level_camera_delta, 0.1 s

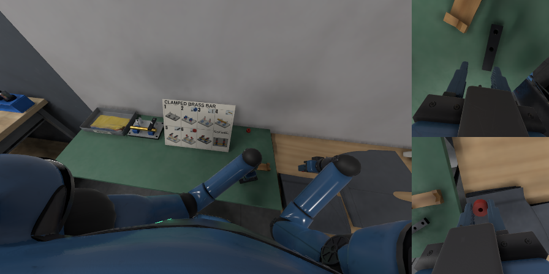R 498 658 272, 6 94 33, 99 0 -16, 28. L 205 710 266, 10 99 8, 22 5 -97, 46. Base. Head 9 54. Camera 1621, 0 81 58, 100 0 0

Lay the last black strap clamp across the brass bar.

R500500500500500500472 L514510494496500505500 B500500500
